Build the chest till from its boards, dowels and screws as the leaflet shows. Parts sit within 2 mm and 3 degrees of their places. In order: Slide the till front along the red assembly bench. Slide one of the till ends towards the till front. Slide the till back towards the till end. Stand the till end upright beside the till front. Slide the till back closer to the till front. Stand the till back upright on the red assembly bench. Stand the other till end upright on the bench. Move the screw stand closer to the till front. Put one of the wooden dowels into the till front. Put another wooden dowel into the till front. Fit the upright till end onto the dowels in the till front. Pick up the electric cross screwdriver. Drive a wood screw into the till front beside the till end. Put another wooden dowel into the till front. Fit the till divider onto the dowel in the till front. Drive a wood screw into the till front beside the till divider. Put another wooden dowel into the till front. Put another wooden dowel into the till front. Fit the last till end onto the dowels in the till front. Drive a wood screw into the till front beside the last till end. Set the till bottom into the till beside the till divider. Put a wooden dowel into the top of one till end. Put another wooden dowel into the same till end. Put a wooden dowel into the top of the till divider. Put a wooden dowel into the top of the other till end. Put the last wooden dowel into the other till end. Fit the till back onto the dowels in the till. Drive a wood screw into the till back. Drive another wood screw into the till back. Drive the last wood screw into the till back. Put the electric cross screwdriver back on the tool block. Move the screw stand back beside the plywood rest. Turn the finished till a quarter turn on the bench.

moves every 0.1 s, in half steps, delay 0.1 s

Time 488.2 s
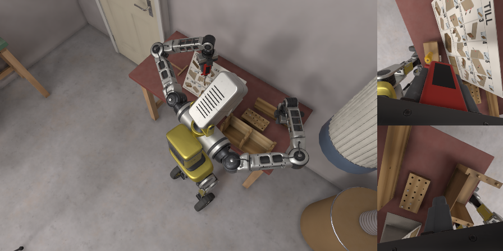C565 R627827415500600500487500401000e622775343 L523796486497600500594502535042e457767495

R524468567501576498500
R517476551501558498500
R510484532500540500500
R505492515500520500500
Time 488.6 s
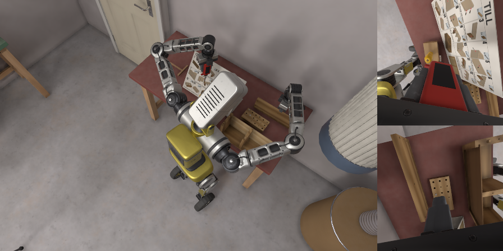C565 R632820429500600500436500423000e619771358 L523796486497600500594502535042e457767495

hold
R501500498501500498500
hold
B501500501
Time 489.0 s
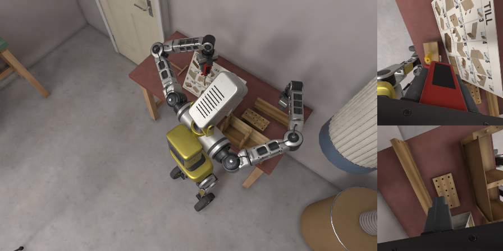C565 R632819431500600500429500429000e618770360 L523796486497600500594502535042e457767495

B509500511
B522501526
R501504506 L502500504 B531501536
B529501534
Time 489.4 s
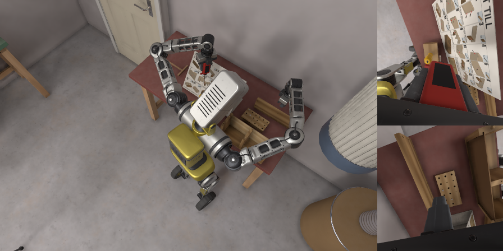C565 R634819441500600500433500425000e625770373 L521796490498600500592502540042e455767497

B517500520
R498496493
hold
hold
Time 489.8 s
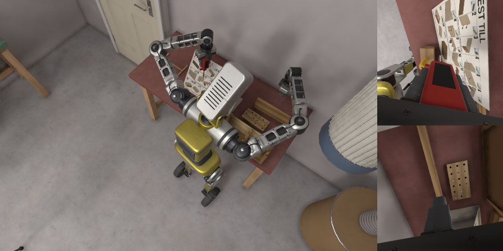C565 R636819453500600500437500422000e628770381 L521796496497600500589503545042e454767498

hold
hold
hold
R505518504500500500540
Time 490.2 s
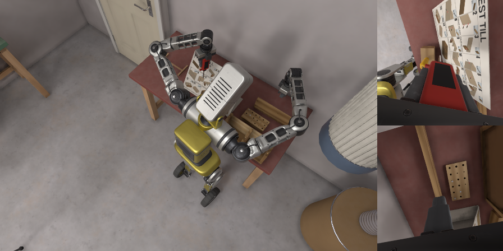C565 R635819452500600500437500422000e628770380 L520796495497600500589502545042e454767498

R510542513500500500540
R517566521500500500540
R520578523500498500519
R516566518
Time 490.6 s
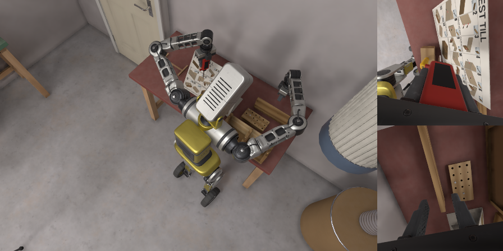C565 R637827455500600500437500422040e628775383 L521796495497600500589502545042e454767498

R510544513
R505522507
R502508501
hold
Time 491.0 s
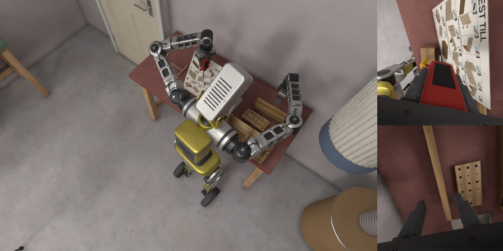C565 R640838458500600500438500422050e627780387 L521796495497600500589502545042e454767498

hold
R500518500
R498538499
R500562497
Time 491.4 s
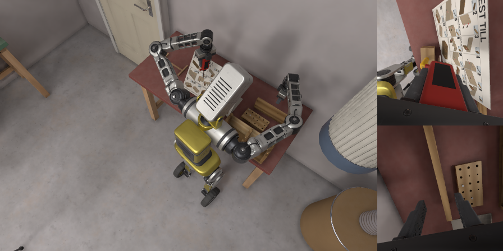C565 R640840458500600500438500422050e627781387 L520796495497600500589502545042e454767498

R500578497500502500500
R500588497
R501590498
R501586498
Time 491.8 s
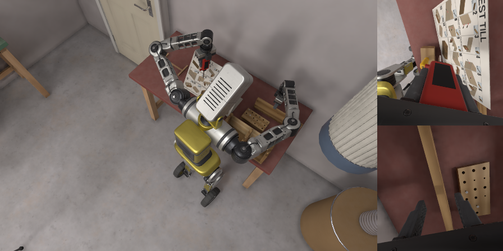C565 R640856457500600500437500422050e627789387 L521796495497600500589502545042e454767498

R500578500
R500570500
R498564499
R500552500
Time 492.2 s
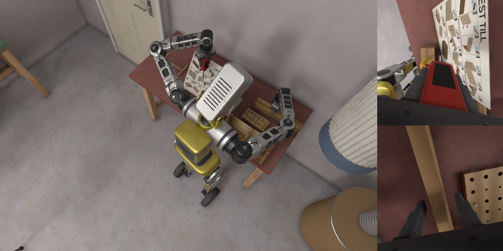C565 R640876457500600500437500422050e623801390 L521796495497600500589502545042e454767498

R502540501
R502526501
R502514501
hold
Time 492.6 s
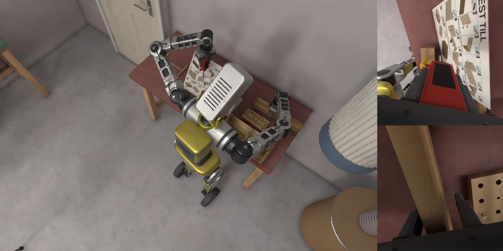C565 R640884457500600500437500422050e621804392 L521796495497600500589502545042e454767498

hold
R498500499500500500460
R500500500500500500460
R500500500500500500465
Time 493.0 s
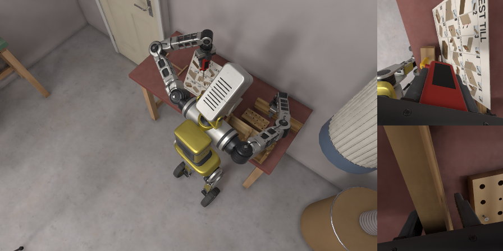C565 R640884457500600500437500422020e621805392 L521796495497600500589502545042e454767498

hold
R500498500
R500494500
R500486500
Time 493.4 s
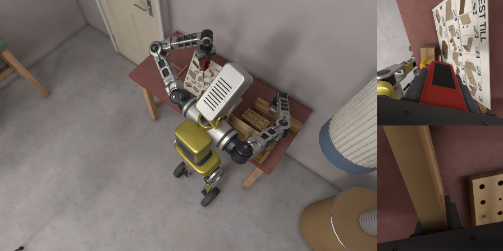C565 R640884457500600500437500422018e621804392 L521796495497600500589502545042e454767498

R502472501
R503460500
R501448498
R501446498
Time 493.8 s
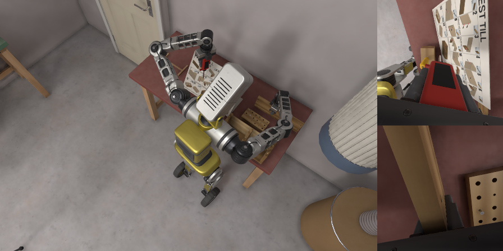C565 R640878457500600500437500422018e623802391 L521796495497600500589502545042e454767498

R500456500
R500470500
R500484500
hold
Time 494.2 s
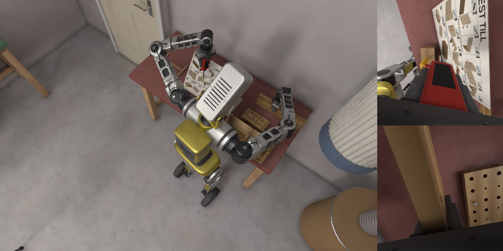C565 R641870457499600500437500422018e625797389 L521796495497600500589502545042e454767498

hold
R495484481
R488468460
R482446432
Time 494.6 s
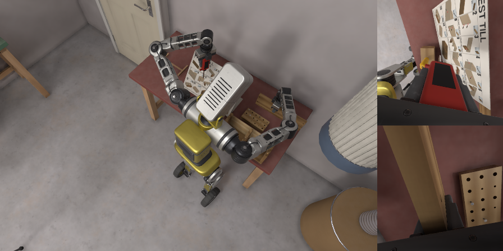C565 R640868455500600500437500422018e626796387 L521796495497600500589502545042e454767498

R475432409
R471424398e531448392 Le500500500
R464422398e520448394
R461422398
